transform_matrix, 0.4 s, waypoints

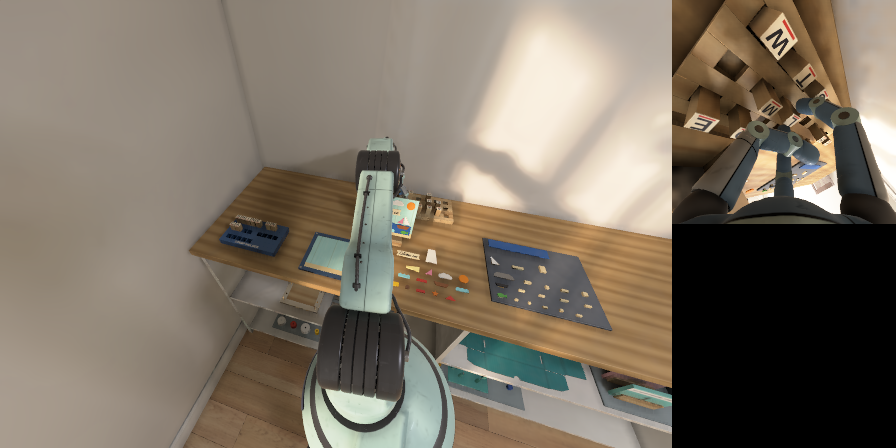R -34 -732 48, -39 -16 -91, -84 -34 42, 35, tips 0 28 102, 21 12 147, -21 12 147. Base. Head -73 46. Camera -8 133 728, 20 -67 -72, -96 -28 0
matrix: 0.380 -0.838 -0.393 -0.034 -0.925 -0.344 -0.161 -0.732 0.000 0.425 -0.905 0.048; gripper: 0.035; thumb: 0.000 0.028 0.102; index: 0.021 0.012 0.147; middle: -0.021 0.012 0.147
base: 0.000 0.000 0.000
head: -1.283 0.801

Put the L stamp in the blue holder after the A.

matrix: 0.379 -0.838 -0.393 -0.034 -0.925 -0.344 -0.161 -0.732 0.000 0.424 -0.905 0.049; gripper: 0.027; index: 0.015 0.009 0.149; middle: -0.015 0.009 0.149
head: -1.281 0.800
